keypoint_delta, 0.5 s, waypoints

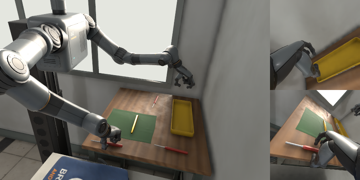R -90 641 642, 0 100 -1, 53 1 85, 19, tips 17 22 107, 26 71 109, 6 44 74, -13 40 67. L 312 476 957, 0 100 1, -99 0 17, 19, tips 17 -22 108, 26 -71 109, 6 -44 75, -13 -40 67. Base. Camera 651, 2 47 88, 100 -5 0

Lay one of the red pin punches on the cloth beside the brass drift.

R500516501499500495504500503t500500500i500500500m500500500r500500500 L500500500496500502504500500t500500500i500500500m500500500r500500500 B500500500
